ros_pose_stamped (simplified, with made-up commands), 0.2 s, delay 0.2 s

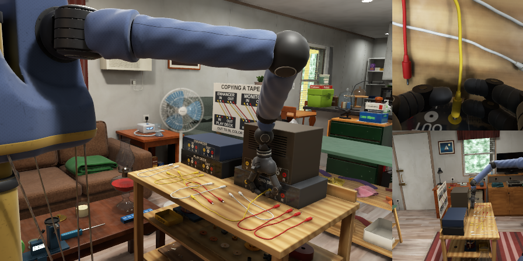R 747 -509 826, 12 -3 -99, 17 99 0, 14, tips 0 -19 159, 15 17 160, -15 17 160. Base. Camera -414 -1041 1319, 77 61 -18, 62 -78 3
pose: {position: {x: 0.7470, y: -0.5091, z: 0.8256}, orientation: {x: 0.084, y: 0.995, z: -0.008, w: 0.060}}
gripper: {position: 0.0136}
thumb: {thumb_x: 0.0000, thumb_y: -0.0189, thumb_z: 0.1588}
index: {index_x: 0.0152, index_y: 0.0173, index_z: 0.1599}
middle: {middle_x: -0.0152, middle_y: 0.0169, middle_z: 0.1602}
base: {forward: 0.0000, left: 0.0000, turn_left: 0.000}

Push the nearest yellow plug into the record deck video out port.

pose: {position: {x: 0.7473, y: -0.5087, z: 0.8264}, orientation: {x: 0.084, y: 0.994, z: -0.009, w: 0.063}}
gripper: {position: 0.0024}
thumb: {thumb_x: 0.0000, thumb_y: -0.0145, thumb_z: 0.1585}
index: {index_x: 0.0152, index_y: 0.0105, index_z: 0.1599}
middle: {middle_x: -0.0152, middle_y: 0.0124, middle_z: 0.1602}
